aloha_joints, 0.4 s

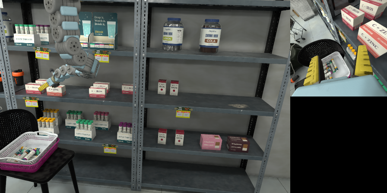R joints -45 -2 30 24 -107 11 -18, 577 283 984, 40 69 -60, 86 -50 0, 92. Torso joints 477. Base. Camera -1067 -271 1473, 94 -12 -32, -12 -99 4
[-0.788, -0.041, 0.521, 0.415, -1.859, 0.197, -0.319, 1.00, 0.477, 0.000, 0.000, 0.000]

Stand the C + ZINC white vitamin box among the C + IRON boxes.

done
